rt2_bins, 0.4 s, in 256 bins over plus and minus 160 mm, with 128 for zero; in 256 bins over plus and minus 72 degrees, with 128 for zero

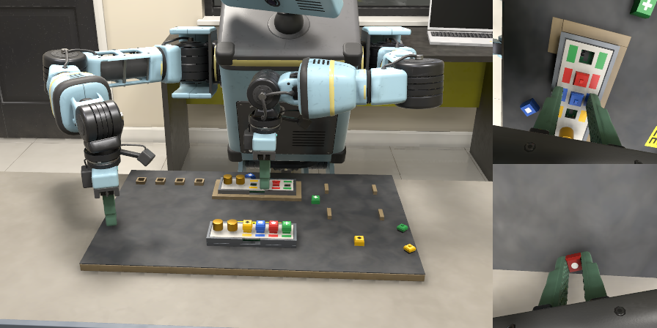R 552 -354 32, 0 0 -100, 96 28 0, 17. L 402 -47 46, 0 0 -100, 100 -1 0, 31. Base. Camera 1578 -5 644, -90 -6 -43, -6 100 -1

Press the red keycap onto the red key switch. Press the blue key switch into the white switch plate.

0 122 142 163 128 128 126 234 129 129 143 128 128 127 184 128 128 128
